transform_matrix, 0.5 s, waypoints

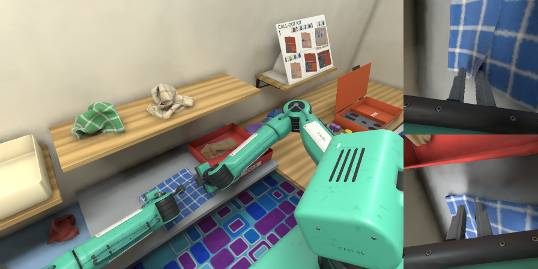R 603 -78 866, 71 0 -70, -70 0 -71, 15. L 600 140 864, 69 1 -72, -72 -1 -69, 16. Base. Camera 65 281 1605, 64 -46 -61, -59 -81 -1
right matrix: 0.005 -0.704 0.711 0.603 -1.000 -0.005 0.003 -0.078 0.001 -0.711 -0.704 0.866; gripper: 0.015
left matrix: 0.012 -0.721 0.692 0.600 -1.000 -0.008 0.009 0.140 -0.001 -0.692 -0.721 0.864; gripper: 0.016
base: 0.000 0.000 0.000

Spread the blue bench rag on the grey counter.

right matrix: 0.007 -0.909 0.416 0.551 -1.000 -0.009 -0.001 -0.078 0.005 -0.416 -0.909 0.876; gripper: 0.022
left matrix: 0.013 -0.916 0.401 0.549 -1.000 -0.014 0.000 0.139 0.005 -0.401 -0.916 0.876; gripper: 0.022
